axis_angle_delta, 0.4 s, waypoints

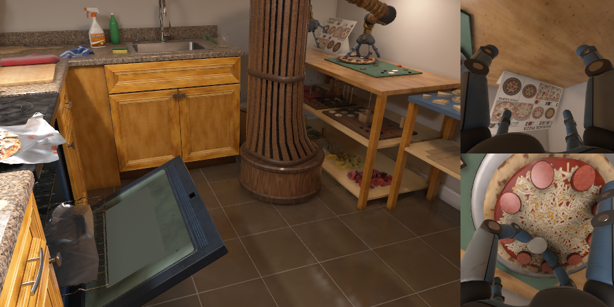R 780 -91 829, -5 2 -100, 43 90 0, 43, tips 0 -31 163, 143 0 160, 0 31 163, -145 0 158. L 687 302 946, 58 10 -81, -68 60 -42, 195, tips 0 110 179, 110 0 179, 0 -110 179, -110 0 179. Base. Camera -1848 -1466 1353, 61 66 -43, 74 -68 0

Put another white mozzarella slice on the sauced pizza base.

right position: 0.0 0.0 0.8; rotation: -0.55 -0.83 0.00 1.2; gripper: 4.2; thumb: 0.0 0.0 0.0; index: 0.3 0.0 -0.3; middle: 0.0 0.1 0.0; ring: 0.1 0.0 0.1
left position: 0.0 0.0 0.0; rotation: -0.22 0.17 0.96 0.2
base: 0.0 0.0 0.0
